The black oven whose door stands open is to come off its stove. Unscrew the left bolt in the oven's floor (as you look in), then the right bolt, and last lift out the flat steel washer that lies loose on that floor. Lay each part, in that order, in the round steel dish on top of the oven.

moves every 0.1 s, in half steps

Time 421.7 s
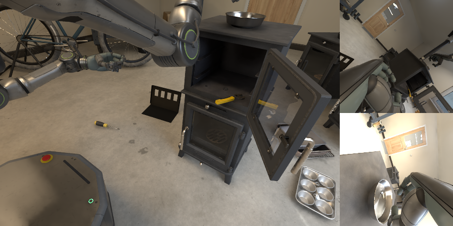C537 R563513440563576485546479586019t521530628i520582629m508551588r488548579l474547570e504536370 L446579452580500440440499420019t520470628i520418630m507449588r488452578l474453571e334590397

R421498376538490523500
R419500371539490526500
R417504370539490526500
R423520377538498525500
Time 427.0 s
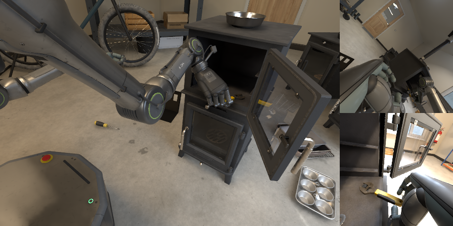C537 R556603411533593517545500411019t521530628i520582629m508551588r488548579l474547570e482567354 L446579452580500440440499420019t520470628i520418630m507449588r488452578l474453571e335590397

hold
hold
Rt500504500i500497500
Rt500505500i500495500
hold
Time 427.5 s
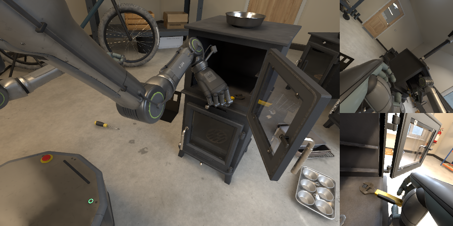C537 R556603411533593516545500411015t521533628i520579629m508551588r488548579l474547570e482567354 L446579452580500440440499420019t520470628i520418630m507449588r488452578l474453571e335590397

Ri501495500
Rt500501500i501495500
Rt500502500i501495500
Rt500503500i500495500
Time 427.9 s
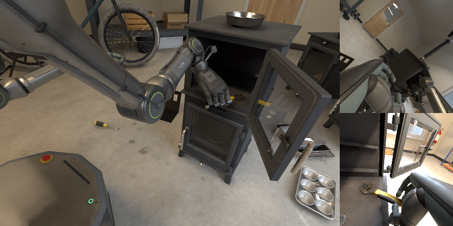C537 R556603411533593516545500411009t521535628i522573630m508551588r488548579l474547570e482567354 L446579452580500440440499420019t520470628i520418630m507449588r488452578l474453571e335590397

Rt500503500i500495500
Rt500503500i500495500
Rt501503498i501496498r500500499
Rt501512494i502488493m500500497r500500497l501500498
Rt502521488i504481487m500500496r500500496l501500497
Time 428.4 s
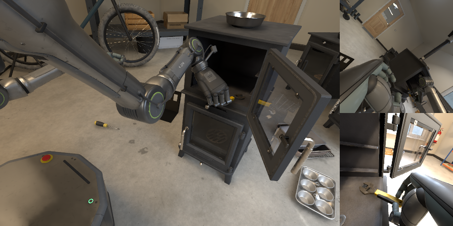C537 R556603411533593516545500411005t521538628i522569630m508551587r488548578l475547570e482567354 L446579452580500440440499420019t520470628i520418630m507449588r488452578l474453571e335590397

Rt503523487i505479486m500500496
Rt503525486i505477485m500500496r500500496l501501497
Rm500500496l501501497
Rm500500496r500500497
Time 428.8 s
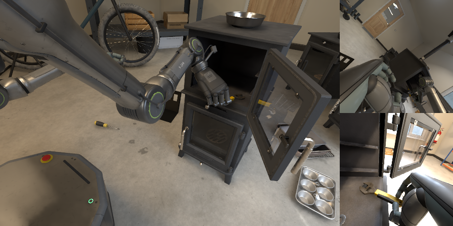C537 R556603411533593516545500411004t521539628i522569630m508552582r488548573l475548566e482567354 L446579452580500440440499420019t520470628i520418630m507449588r488452578l474453571e335590397

Rm500500496r500501497l500500497
hold
R501498498500498500500m500500497r500501497l500500497
R504500491500492500500
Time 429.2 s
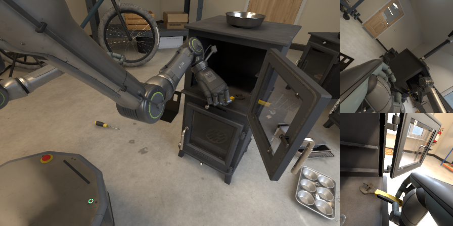C537 R556603411533593516545500411004t521539628i522569630m508552577r489549570l475548563e482567354 L446579452580500440440499420019t520470628i520418630m507449588r488452578l474453571e335590397

R508500484500484500500m500501498r499501497l500501498
R510500478500478500500
R511498476503476499500
R514498475501474498500m500501499r500502499l500501500
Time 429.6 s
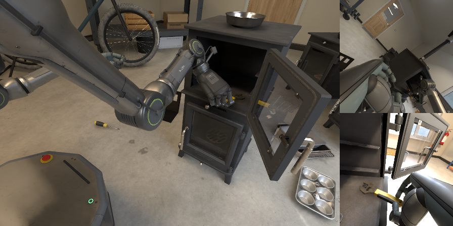C537 R557603408531593520554500416004t521539628i522569630m508553576r488549567l474549561e482570349 L446579452580500440440499420019t520470628i520418630m507449588r488452578l474453571e335590397

R513498477501476498500
R511498483500482500500
hold
hold
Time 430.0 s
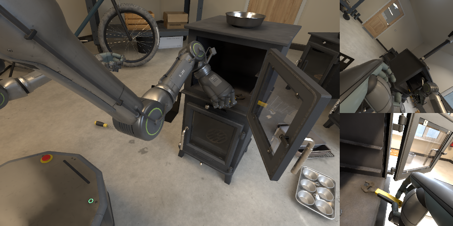C537 R558603407529593524563500422006t522537629i522568630m508553575r488551567l474550561e481573344 L445579452580500441441499420019t520470628i520418630m507449588r488452578l474453571e334590397

hold
hold
R512498481499494497500
R516498476499486497500 L501498498
